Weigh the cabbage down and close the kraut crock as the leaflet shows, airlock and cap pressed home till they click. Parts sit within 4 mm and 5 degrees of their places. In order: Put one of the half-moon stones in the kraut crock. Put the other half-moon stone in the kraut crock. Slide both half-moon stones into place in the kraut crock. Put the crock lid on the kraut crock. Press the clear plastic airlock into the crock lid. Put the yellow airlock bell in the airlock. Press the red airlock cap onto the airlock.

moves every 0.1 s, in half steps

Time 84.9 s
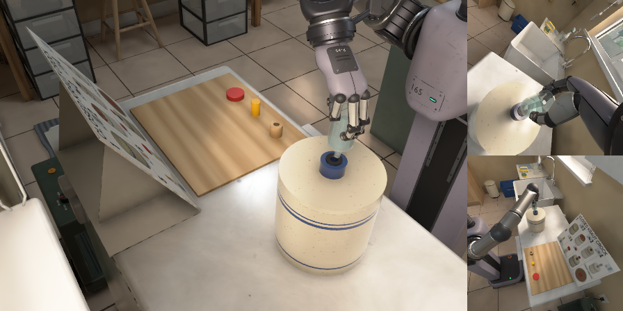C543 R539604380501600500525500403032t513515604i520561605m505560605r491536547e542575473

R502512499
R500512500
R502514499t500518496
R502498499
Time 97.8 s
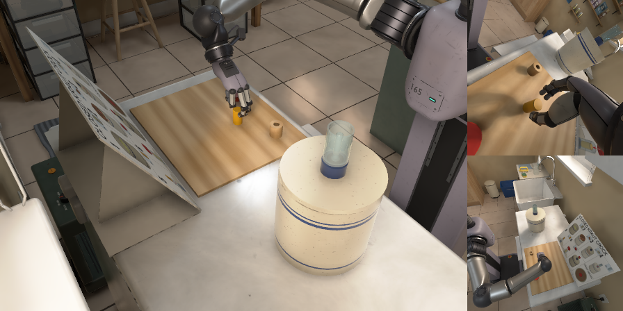C543 R500658463501600500552500414036t513515604i520564605m505564605r492534555e537608534

hold
hold
Rt500504500i500495500m500496500
Rt500505500
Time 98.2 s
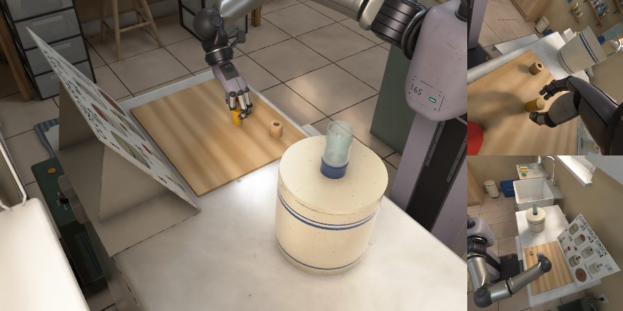C543 R500659463500600500552500414035t513516604i520563606m505563605r492534555e537609534

R501500497i500494500m500496500
Rt500504500i500494500m500496500
Rt500503500i500494500m500496500
Rt500503500i500494500m500496500
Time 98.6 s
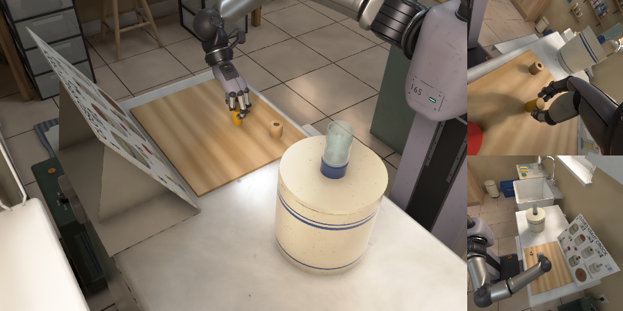C543 R500660463500600500552500414023t513521604i520555606m505558605r492534555e537609534

R502498499t500504500i500494500m500496500
Rt500502500i500498500m500496500
Rt500499500m500496500
Rm500496500
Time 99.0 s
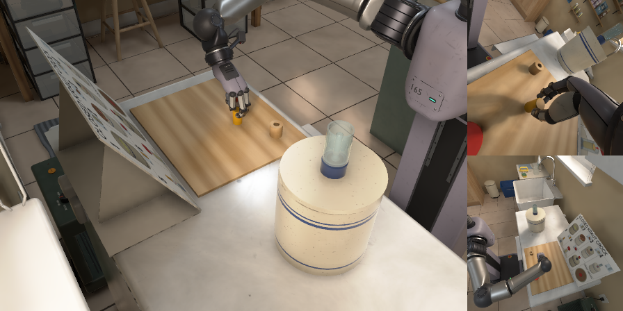C543 R500659463500600500552500414019t512521605i520553606m505553605r492534555e537609534

Rm500498500
Rt501509498i499495498m500499499
Rt501516496i499492497m500497498r500500497
Ri499493498
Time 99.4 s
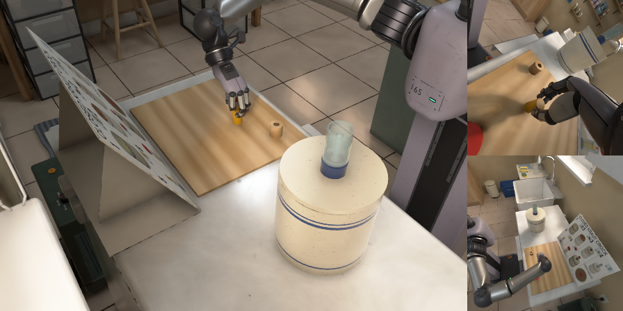C543 R500659463500600500552500414017t512522604i520551605m505552605r492534555e537609534

Rt501513497i499493498m500496498
Rt502512497m500495498r500500498
Ri498492498r500500498
Rr500500498
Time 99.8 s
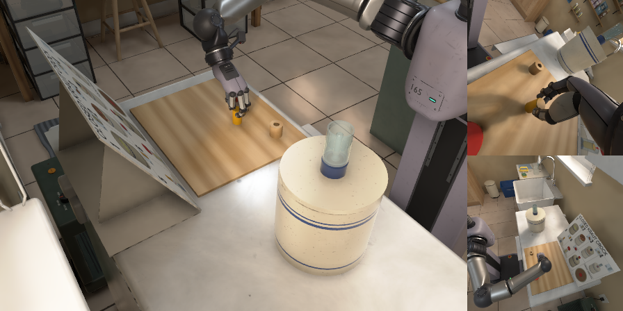C543 R500659463500600500552500414016t512524604i521551605m505552605r492534552e537609534

Rt503513497m500494498r500500498
Rr500500498
R502494499t503514496i498491497r500501498
R502474499t502514496r500501498
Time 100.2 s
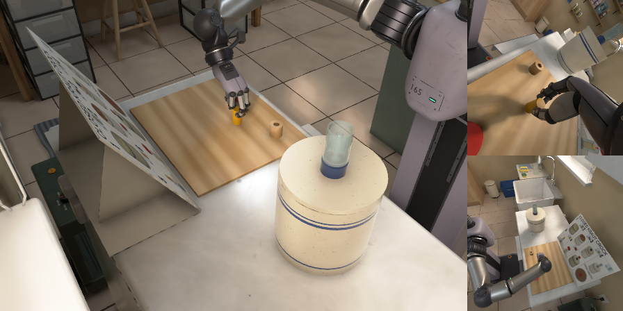C543 R500659463500600500552500414016t513523604i520552606m505552605r492534550e537609534

R503448495
R508418485t502515496r500501498
R516398472
R524390452t502515495i499490496m500494497r500501499
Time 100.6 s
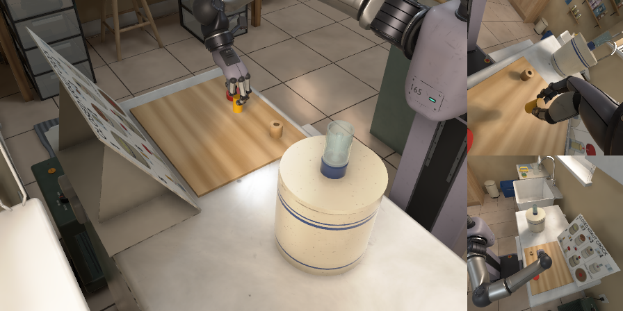C543 R501647461500600500552500414016t513524604i520552606m505552605r492535547e537606533

R531390435500502500500t502516495
R537396420
R542404410500502500500e487452447
R549414404500502500500e487452441
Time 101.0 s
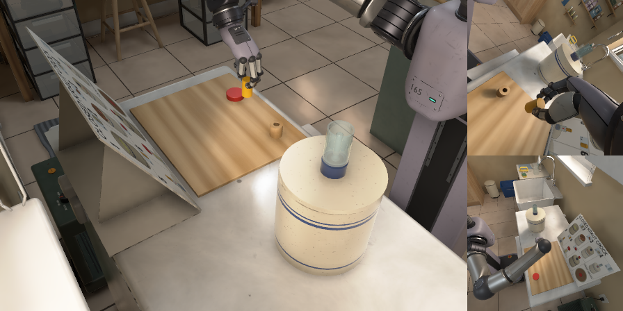C543 R507629448500600500551500414015t512523604i521551605m505552604r492536547e535597526

R549420400500502500500e489452434
R550422397e493450429
R550422395500502500500
R550422395
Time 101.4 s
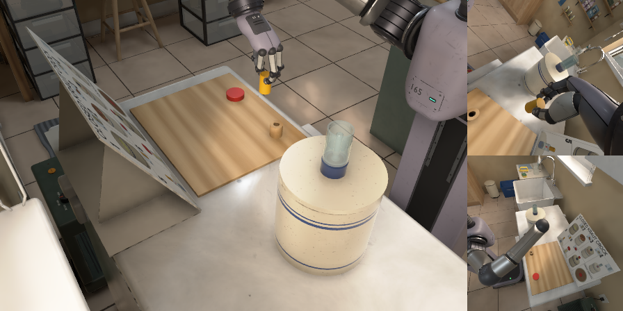C543 R515615430500600500550500413015t512524604i521551605m505552604r492536547e534588513

R550422397498504501500
R552422397
R552424397
R552426395500502500500
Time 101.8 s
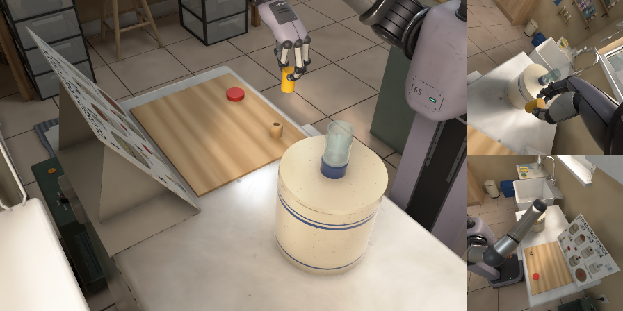C543 R523601412500600500548500412015t512524604i521551605m505552604r492536547e536579496

R553432392500502500500
R554446388
R554462388498502501500
R550482397
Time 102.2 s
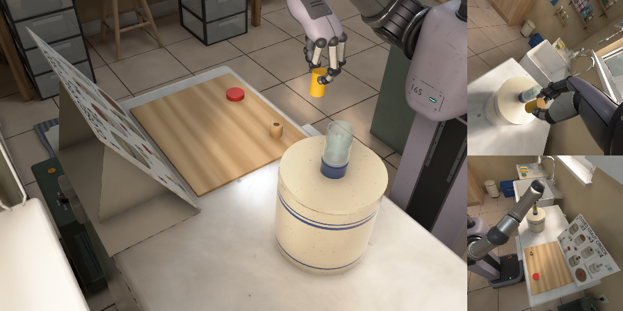C543 R532591393500600500548500412015t512524604i521551605m505552604r492536547e543573476

R543500412498504501500e528510419
R531518439
R519526462
R510522484500500500500
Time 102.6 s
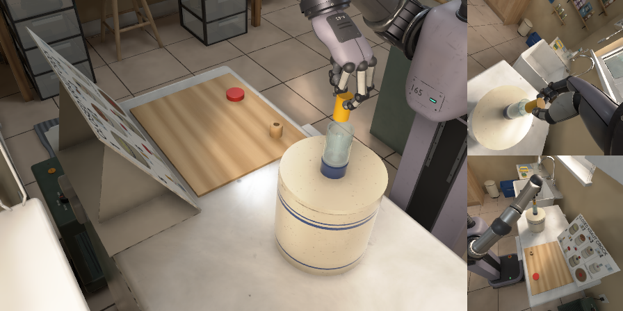C543 R538592380500600500546500411015t512524604i521551605m505552604r492536547e546575465

hold
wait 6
R503498501t503517495
hold
hold
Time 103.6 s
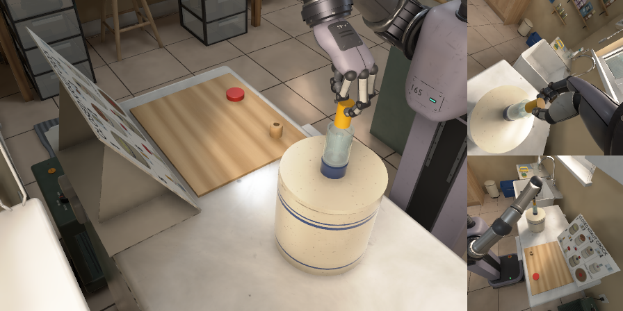C543 R539594380500600500546500411015t512524604i521551605m505552604r492536547e546576465

hold
R503506501
R503514501
R503522501
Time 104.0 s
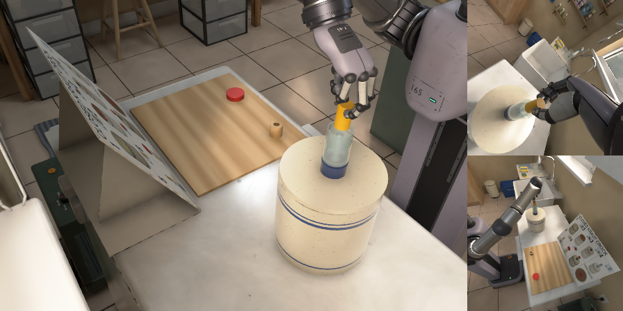C543 R539596380500600500546500411015t512524604i521551605m505552604r492536547e545576466

R503526501
R502528499
R502526499
R502524499
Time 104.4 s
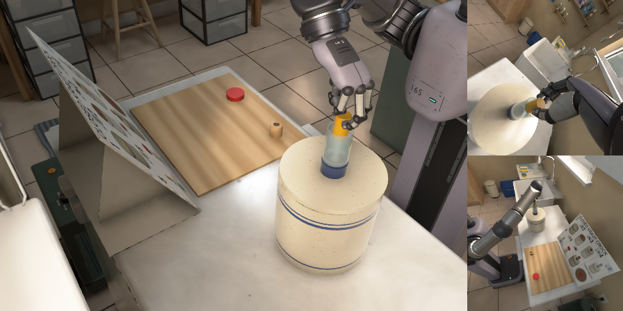C543 R539600380500600500546500411015t512524604i521551605m505552604r492536547e544576468

R502520499
hold
hold
R503500501
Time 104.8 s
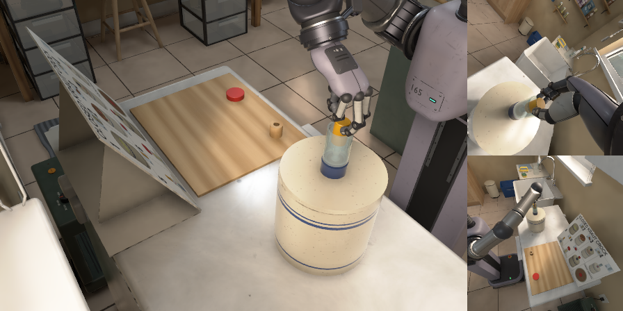C543 R539603380500600500546500411015t512524604i521551605m505552604r492536547e543577468

hold
hold
Rt503513497i498493498m500496499
Rt501504499i499498499m500498499
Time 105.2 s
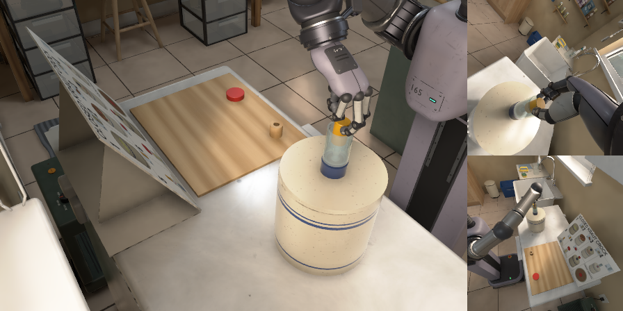C543 R539603380500600500546500411016t513523604i520551605m505552605r492536547e543577469

Rt500499500i500501500m500501500
Rt500498500i500502500m500502500
Rt500497500i500503500m500503500
Rt500496500i500504500m500504500
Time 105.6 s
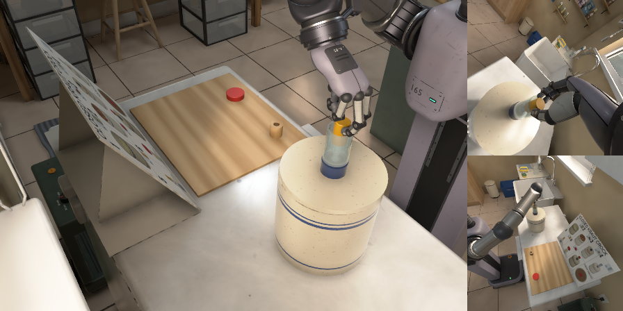C543 R539603380500600500546500411021t513520605i520554605m505554605r492536547e543577469

Rt500496500i500507500m500506500r500499504
Rt500498500r500498505
Rr500498506
Rr500499505
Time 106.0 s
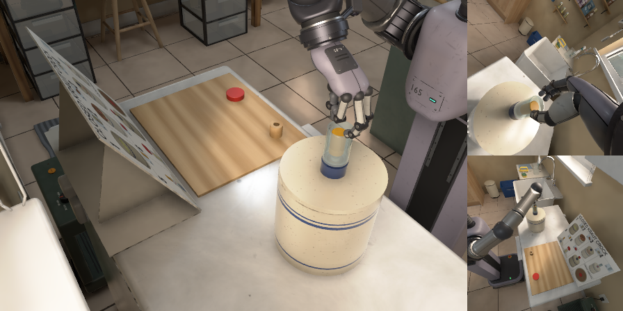C543 R539603380500600500546500411030t512518605i521560606m505560605r492534552e543577469

Rt500501500i499500500
Rr500500502
hold
Rr500500501
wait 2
R500480506
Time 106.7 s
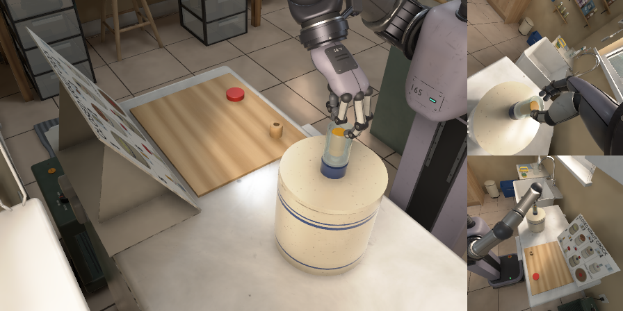C543 R539603380500600500546500411029t513519605i520560606m505560605r492534555e543577469

R495464518t500496500i500504500m500504501
R483464550500498500500t500487500i500512500m500513501
R472480583500496500500t500485500i500515500m500515500
R462500607500494500500
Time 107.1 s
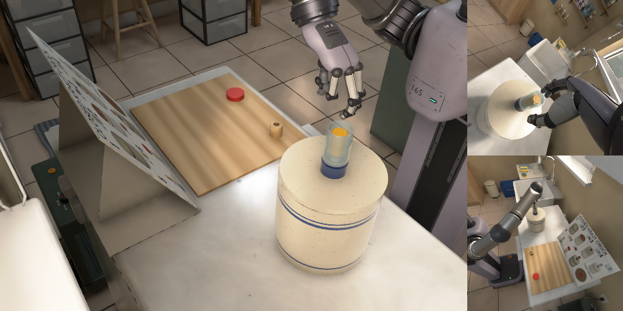C543 R535598390500600500548500412053t513507605i520572606m505572605r492534555e542575475

R459516619500494500500e465514611
R459530619500492500500m500502500e467524610
R460540616e470532609
R461548612503494501500
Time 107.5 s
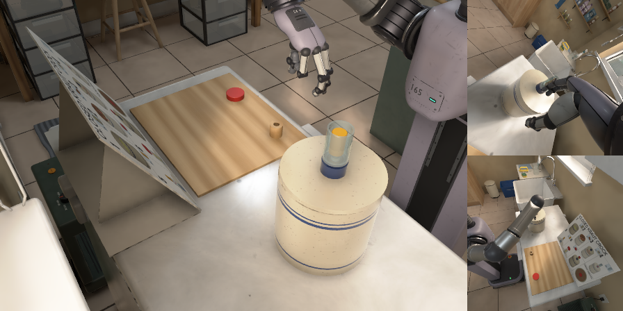C543 R527603411500600499551499414060t513503605i520576606m505576605r492534555e536579495

R461550612502494499500
R460552610502492499500
R461554612
R462554609500494500500
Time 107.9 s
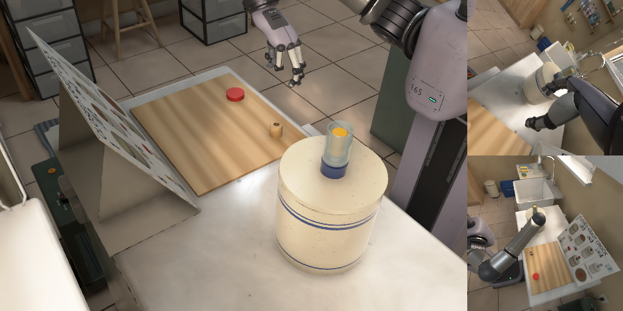C543 R520613431500600500554499416060t512503604i520576606m505576605r492534555e534586512

R462554609500494500500
R462552609501492502500
R462552609503494501500
R462552609502494499500
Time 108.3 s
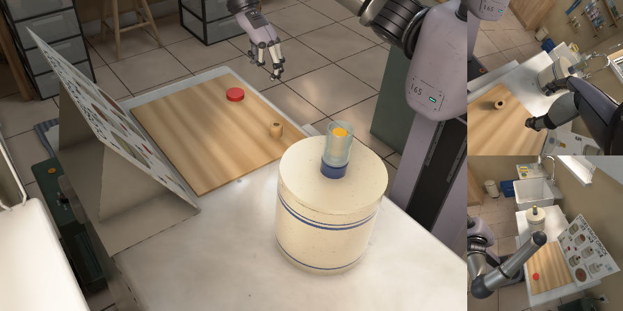C543 R514621448500600499557500418060t512503604i520576606m505576605r492534555e536595526

R461554612502494499500
R461554612502494499500
R460556610502494499500
R463560605500494500500
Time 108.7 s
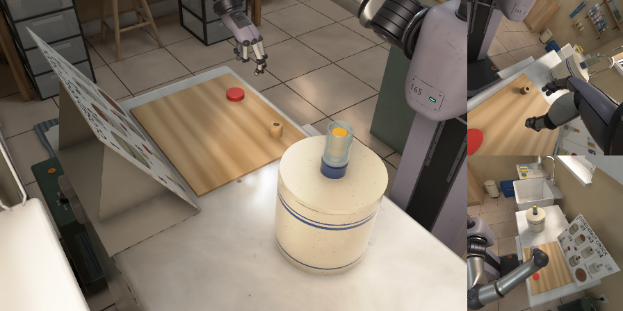C543 R507631468500600500560499420060t512503604i520576606m505576605r492534555e540603536

R463568600501494502500
R469578590
R472584576503496501500
R480584555502496499500
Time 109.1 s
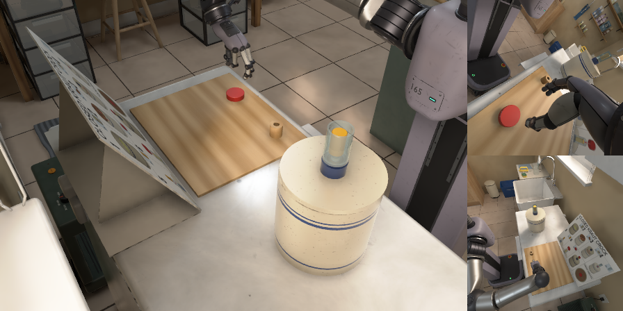C543 R500647486500600499563500422060t512503604i520576606m505576605r492534555e544610542

R488580535
R494566519
R499552509
R501530502
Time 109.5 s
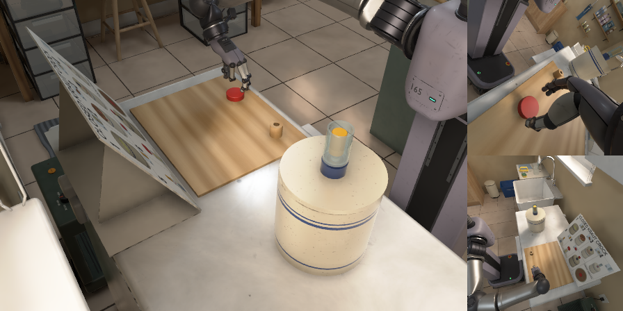C543 R499658490501600500563499423060t513503604i520576606m505576605r492534555e545613544

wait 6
R501498497
hold
hold
R501514497
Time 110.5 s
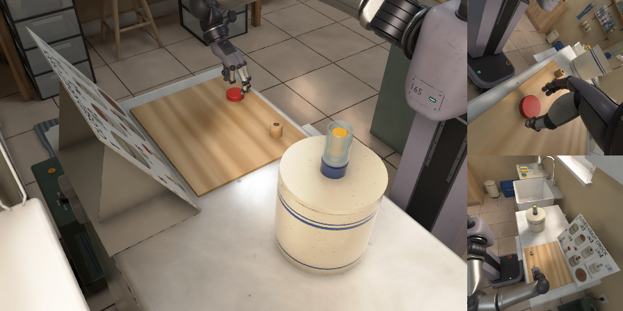C543 R499659490500600500563500423060t513503604i520576606m505576605r492534555e545614544

R501528497
R501534497
R502528499
R502518499
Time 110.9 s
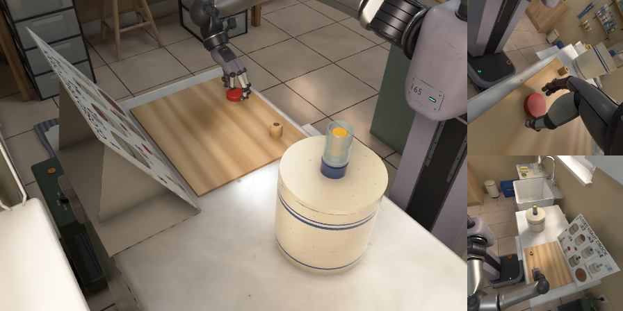C543 R499664490500600500563500423060t513503604i520576606m505576605r492534555e544614543

hold
hold
Rt500504500i500497500m500496500
Rt500505500i500496500m500495500
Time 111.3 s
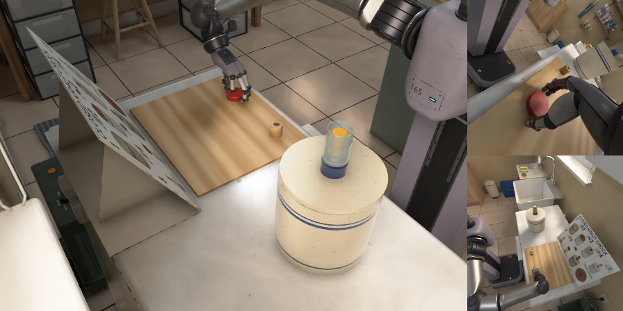C543 R499666490500600500563500423059t513504605i520575606m505575605r492534555e544614543

Rt500505500m500495500
R501500497t500505500i500496500m500495500
Rt500504500i500496500m500495500
Rt500504500i500496500m500495500
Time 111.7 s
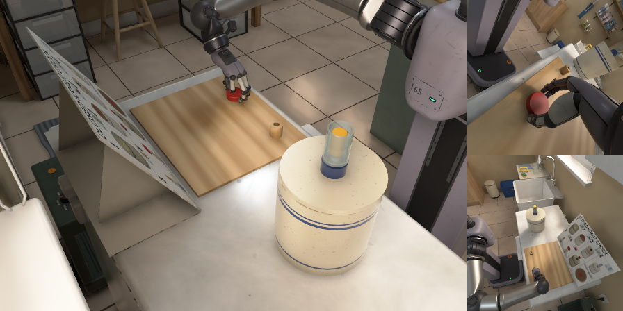C543 R499666490500600500563500423046t513510605i520569606m505568605r492534555e544614543

Rt500504500i500496500m500495500
Rt500504500i500495500m500495500
Rt500499500i500495500m500501500
Rt500500499i500499500m500499500
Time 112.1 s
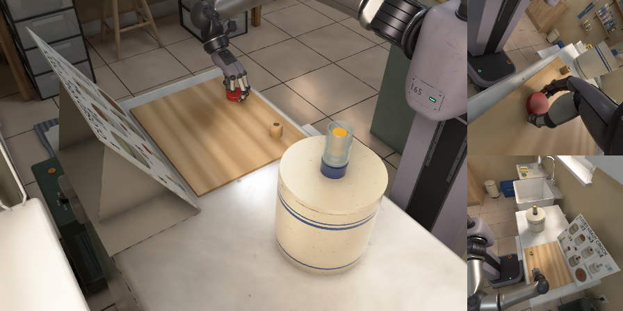C543 R499666490500600500563500423043t513510605i520565606m505566606r492534555e544614543

Rt500507499i500498499m500496499r500500499
Rt501516498i500495499m500493498r500500497
Rt501519498i499492499m500491498
hold
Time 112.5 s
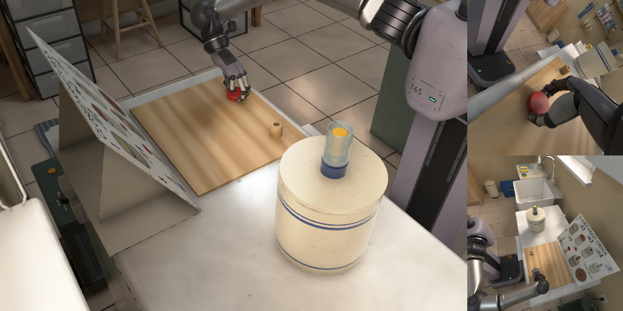C543 R499666490500600500563500423040t513513604i520566605m505565605r492534553e544614543

Rt501518497i499491499m500490498r500500498
Rr500500498
Rr500500498
hold
R502494499r500500498
R502474499
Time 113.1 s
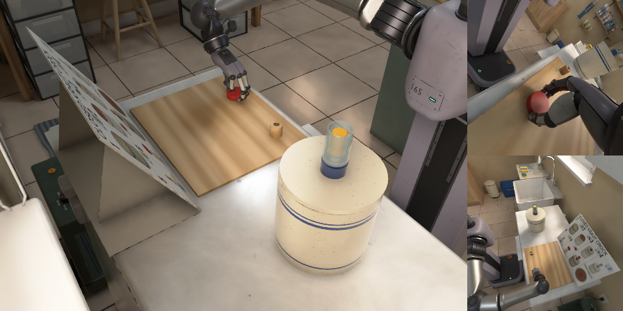C543 R499665490500600500563500423040t513513604i520565605m506565605r492534550e544614543

R503450495
R507420483r500501498
R513400468e496488495
R520392447e489478485
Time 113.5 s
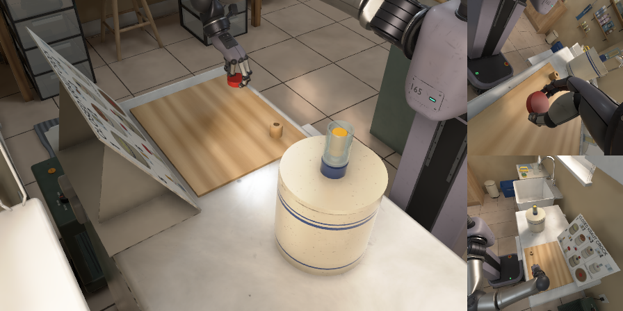C543 R500651487500600500563500423040t513513604i520565605m506565605r492535548e544613543

R528396430
R532406412r500501499
R537416400
R540426392
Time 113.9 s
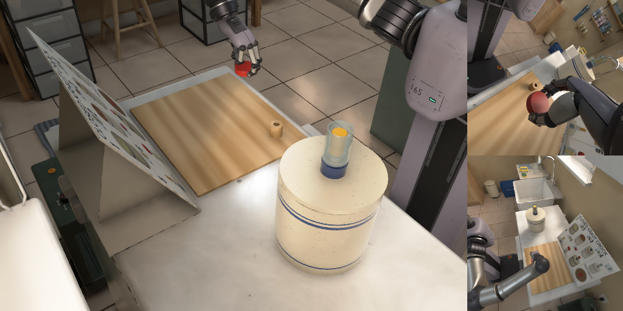C543 R505635471500600500563500423040t513513604i520565605m506565605r492536547e541606538

R542432390
R543436387
R543436387
R543436387e477454430
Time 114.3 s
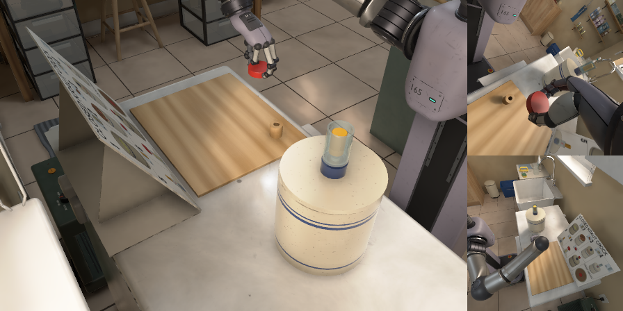C543 R513623451500600500563500423040t513513604i520565605m506565605r492536547e537597528

R543436387
R543436387
R543436387
R543436387
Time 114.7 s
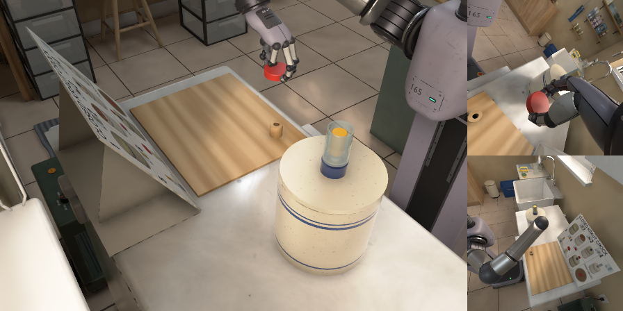C543 R520612431500600500563500423040t513513604i520565605m506565605r492536547e534588513

R543436387
R543438387
R545438386
R544442384
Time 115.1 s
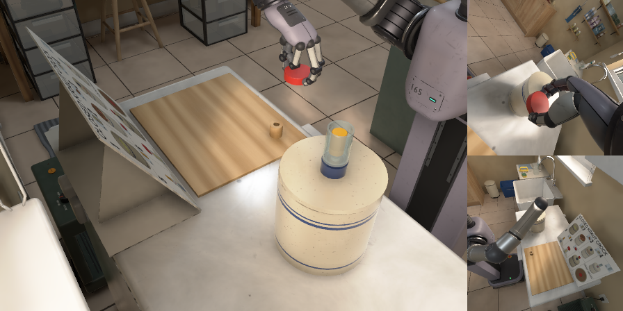C543 R527601411500600500563500423040t513513604i520565605m506565605r492536547e535580495

R545450382
R545466382e530492381
R546484384
R541500394
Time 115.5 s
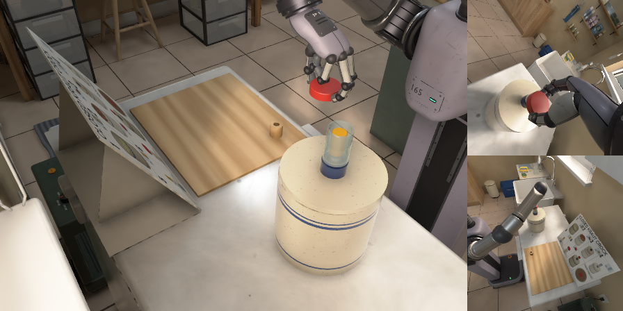C543 R533596393500600500563500423040t513513604i520565605m506565605r492536547e541577474

R534510411
R524520439
R515528463
R508522485
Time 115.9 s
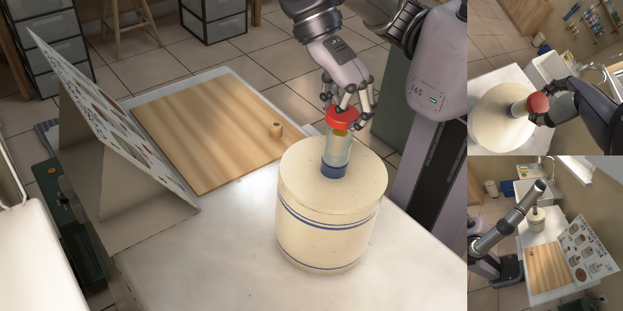C543 R538600380500600500563500423040t513513604i520565605m506565605r492536547e545579462

R504512494
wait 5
R503498501
hold
R503500501
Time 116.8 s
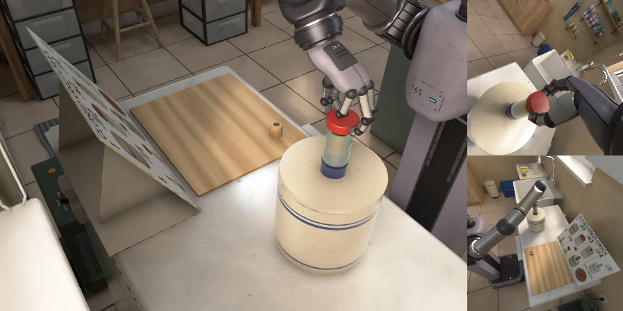C543 R538601379500600500563500423040t513513604i520565605m506565605r492536547e544580462

R503500501
hold
hold
hold
R503502501
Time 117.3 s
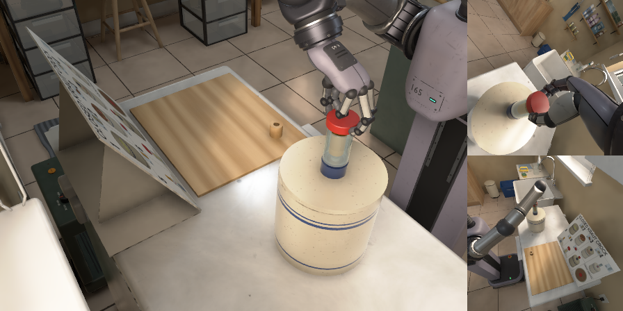C543 R538601380500600500563500423040t513513604i520565605m506565605r492536547e544580462

R503504501
R501506502
R500508500
R502508499
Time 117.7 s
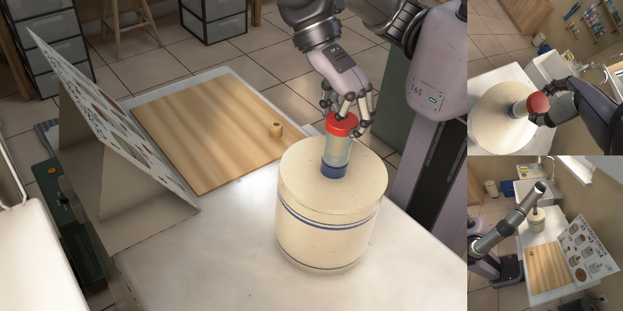C543 R538602380500600500563500423040t513513604i520565605m506565605r492536547e544580463

R502508499
R503508501
R503508501
R503508501
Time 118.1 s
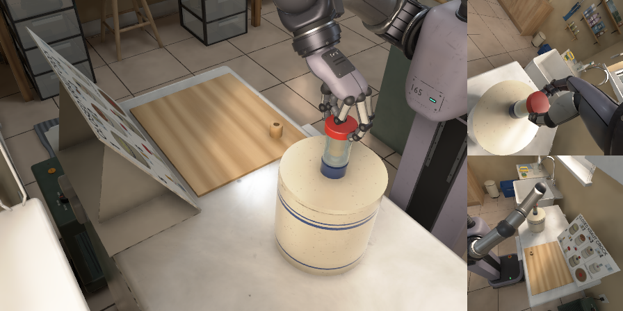C543 R538604380500600500563500423040t513513604i520565605m506565605r492536547e543580463

R502508499
R502506499
hold
hold
hold
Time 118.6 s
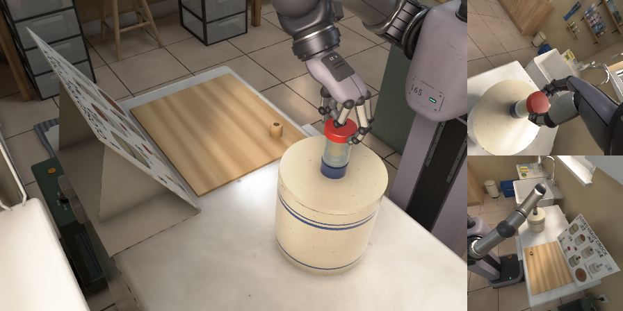C543 R538605380500600500563500423040t513513604i520565605m506565605r492536547e542580464

R502504499t501521496i499489499m500489497
R502508499t502527493i499486497m499485495
R502512499t502528492i498485497r500501500
R502514499t502530492i498485497m499484495
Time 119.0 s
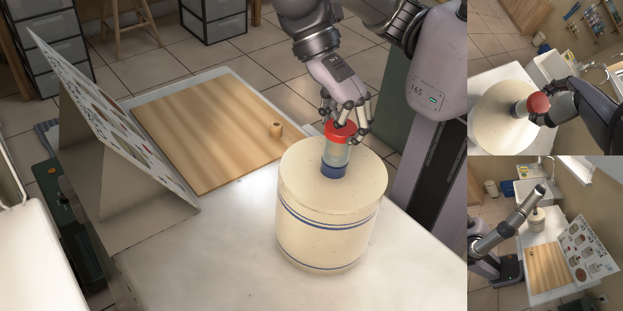C543 R538605380500600499563499422038t512513604i520564605m505564605r492536547e542580464

R502516499t503530492
R502520499
hold
hold
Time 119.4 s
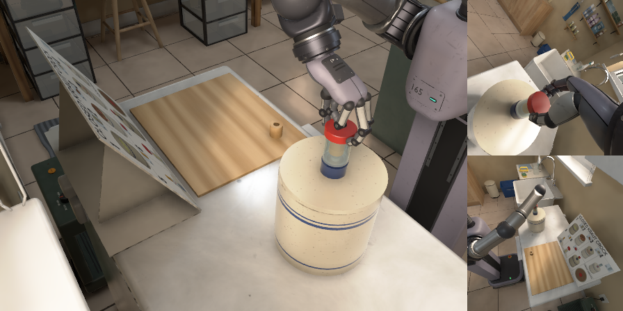C543 R538606380500600499563499422038t512513604i519564605m504564605r492537547e542580465

R499512498
R500504500
R500498500
R500494500
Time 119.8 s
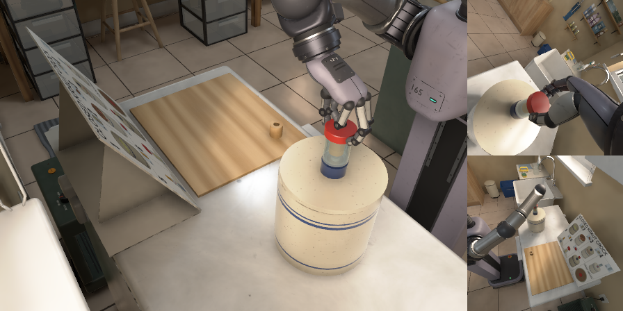C543 R538605380500600500563499423039t512513604i519565605m504564605r492537547e542580464

R502494499
R502494499
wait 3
R503498501
hold
hold
